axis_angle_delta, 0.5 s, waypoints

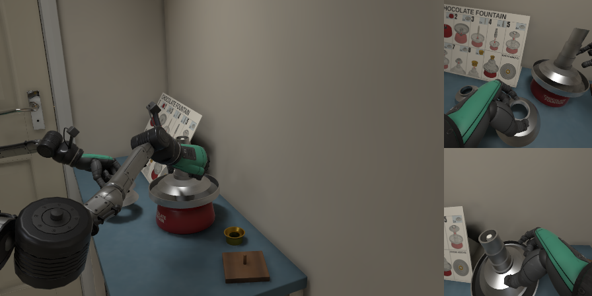R 667 26 181, 16 67 -72, 97 -23 0, 53, tips 15 0 124, 15 93 126, 6 44 75, -10 40 66, -21 39 59. L 513 199 89, 29 -61 -74, -90 -43 0, 29, tips 15 -16 124, 14 -75 125, 7 -45 63, -10 -43 56, -22 -42 51. Base. Camera 302 -835 567, 45 83 -33, 88 -48 0

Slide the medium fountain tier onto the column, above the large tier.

right position: 4.9 -12.4 -5.1; rotation: -0.78 0.29 -0.55 16.3; gripper: 5.3; thumb: 0.0 0.0 0.0; index: 0.0 0.0 0.0; middle: 0.0 0.0 0.0; ring: 0.0 0.0 0.0; little: 0.1 0.0 0.0
left position: 4.6 -3.6 13.9; rotation: 0.11 0.07 0.99 2.7; gripper: 1.4; thumb: 0.2 -2.7 -0.6; index: 0.4 2.6 -0.6; middle: 0.0 0.0 0.0; ring: 0.0 0.0 0.0; little: 0.1 0.0 0.0
base: 0.0 0.0 0.0
